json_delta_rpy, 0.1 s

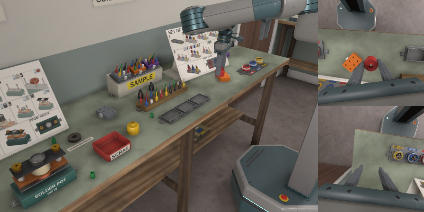R 450 -362 138, 0 0 -100, 0 100 0, 60. L 409 223 81, 0 1 -100, -21 98 1, 49. Base. Camera -267 1393 651, 60 -62 -52, -72 -70 0

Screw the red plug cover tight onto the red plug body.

{"left": {"position": {"x": -1.4, "y": -23.0, "z": 0.8}, "rotation": {"roll": -0.2, "pitch": 0.1, "yaw": 2.7}, "grip": 0.34}}
